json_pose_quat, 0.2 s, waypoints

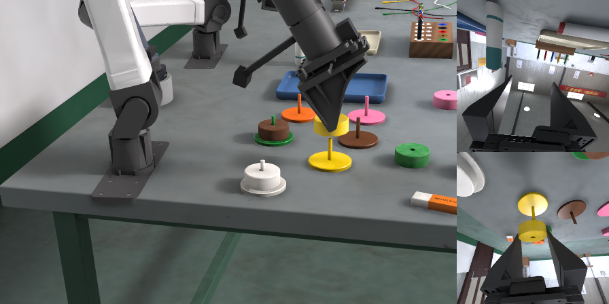R 356 -272 74, 51 -7 -86, 5 100 -5, 49. L 268 316 108, 96 -15 -22, 16 99 2, 75. Camera 378 -1216 443, -17 90 -41, 99 16 -5
{"right": {"position": [0.356, -0.272, 0.074], "rotation": [0.264, 0.016, 0.964, -0.032], "gripper": 0.049}, "left": {"position": [0.268, 0.316, 0.108], "rotation": [0.623, 0.069, 0.778, -0.044], "gripper": 0.075}}

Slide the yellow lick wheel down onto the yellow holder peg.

{"right": {"position": [0.359, -0.269, 0.070], "rotation": [0.268, 0.013, 0.963, -0.024], "gripper": 0.044}}
